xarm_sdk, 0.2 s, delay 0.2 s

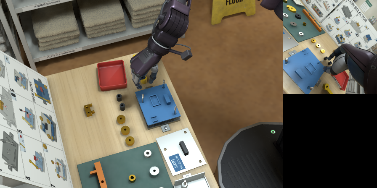R 530 -147 949, 0 0 -100, 98 18 0, 12, tips 13 21 104, 13 57 105, 6 36 62, -8 34 56, -18 32 50. Base. Camera 766 552 1923, -18 -56 -81, -94 34 -3
arm.set_servo_cartesian([529.6, -147.4, 948.6, 179.7, 0.1, 100.2])
arm.set_gripper_position(132)
arm.move_thumb(12.6, 21.4, 104.2)
arm.move_index(13.1, 56.8, 105.5)
arm.move_middle(5.5, 36.1, 62.3)
arm.move_ring(-8.1, 33.9, 55.5)
arm.move_little(-17.6, 32.5, 50.4)
base.move(0.0, 0.0, 0.0)

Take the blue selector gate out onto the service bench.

arm.set_servo_cartesian([474.6, -114.7, 913.9, 179.9, 0.2, 87.8])
arm.move_thumb(12.6, 21.5, 104.2)
arm.move_index(13.0, 56.6, 105.5)
arm.move_middle(4.7, 36.7, 61.6)
arm.move_ring(-8.1, 33.4, 54.7)
arm.move_little(-17.4, 32.5, 50.5)
base.move(-0.2, 0.0, 0.0)
